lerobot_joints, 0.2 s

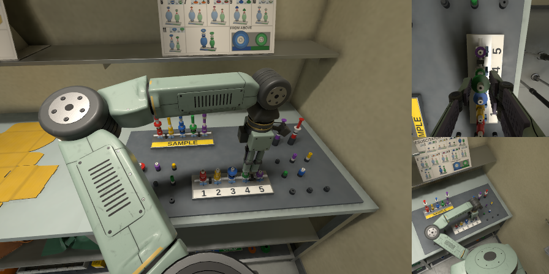R joints -48 111 76 123 65 90 6, 583 -119 121, 0 0 -100, -99 -11 0, 29. Torso joints 559. Base. Camera 239 3 535, 74 3 -67, 4 -100 0
{"j1.pos": -48.0, "j2.pos": 110.5, "j3.pos": 75.9, "j4.pos": 123.0, "j5.pos": 65.1, "j6.pos": 90.2, "j7.pos": 6.2, "grip.pos": 24, "t1.pos": 558.9, "forward.pos": 0.0, "left.pos": 0.0, "turn_left.pos": 0.0}

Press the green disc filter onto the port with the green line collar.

{"j1.pos": -47.9, "j2.pos": 109.6, "j3.pos": 77.7, "j4.pos": 124.2, "j5.pos": 67.0, "j6.pos": 88.7, "j7.pos": 5.7, "grip.pos": 15, "t1.pos": 559.0, "forward.pos": -0.1, "left.pos": 0.0, "turn_left.pos": 0.0}
